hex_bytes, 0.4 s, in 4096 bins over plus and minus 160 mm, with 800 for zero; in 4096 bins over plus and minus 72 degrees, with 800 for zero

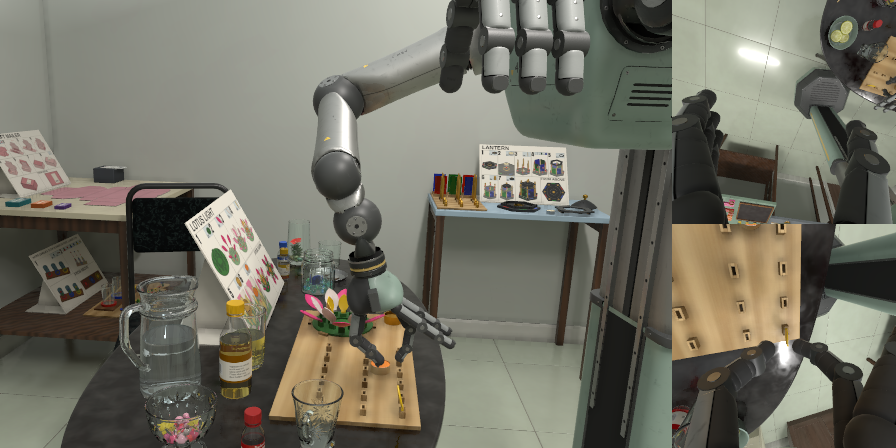R 102 422 893, 26 96 -1, 96 -26 -4, 17, tips 0 -18 145, 23 103 129, 0 16 147, -23 101 131. L 106 -19 425, 0 100 0, -13 0 99, 126, tips 0 76 145, 23 -74 147, 0 -74 147, -23 -74 147. Base. Camera 530, 1 22 98, 100 -3 0

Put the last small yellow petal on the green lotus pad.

70C83B9068047FC831DD68008008008008008008008008008008008008008017FF800800800000800800800800800800800800800800800800800800800
